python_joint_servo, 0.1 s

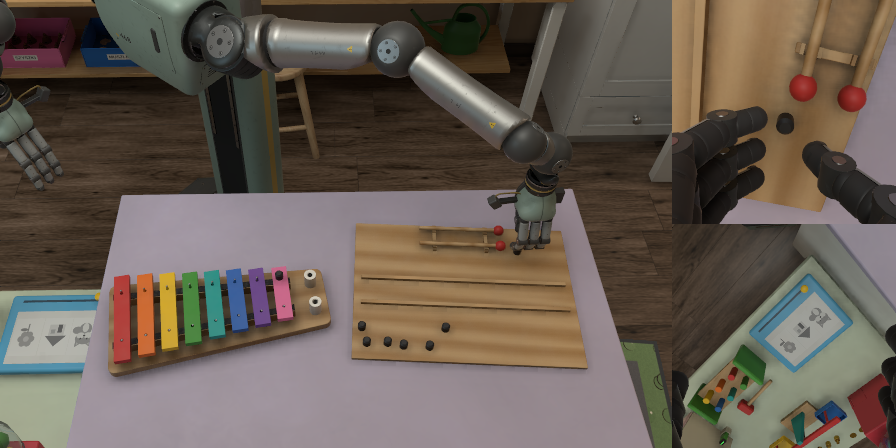R joints 131 3 -110 92 -71 41 88, 483 40 204, 0 0 -100, 0 100 0, 126, tips 0 -75 145, 23 74 147, 0 74 147, -23 74 147. L joints 44 118 -106 45 -54 54 77, -82 873 70, 2 2 -100, -72 -69 -3, 24, tips 0 22 145, 23 -20 147, 0 -20 147, -23 -20 146. Torso joints 590. Base. Camera 845 1113 1210, -49 -38 -79, -63 78 1
right.servo_j([2.289, 0.050, -1.924, 1.598, -1.238, 0.709, 1.540])
right.gripper.move(0.126)
right.move_thumb(0.000, -0.075, 0.145)
right.move_index(0.023, 0.074, 0.147)
right.move_middle(0.000, 0.074, 0.147)
right.move_ring(-0.023, 0.074, 0.147)
left.servo_j([0.774, 2.062, -1.854, 0.781, -0.937, 0.948, 1.340])
left.gripper.move(0.024)
left.move_thumb(0.000, 0.022, 0.145)
left.move_index(0.023, -0.020, 0.147)
left.move_middle(0.000, -0.020, 0.147)
left.move_ring(-0.023, -0.020, 0.146)
torso.move(0.590)
base.move(0.000, 0.000, 0.000)

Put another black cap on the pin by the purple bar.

left.servo_j([0.793, 2.060, -1.863, 0.782, -0.934, 0.938, 1.345])
left.gripper.move(0.025)
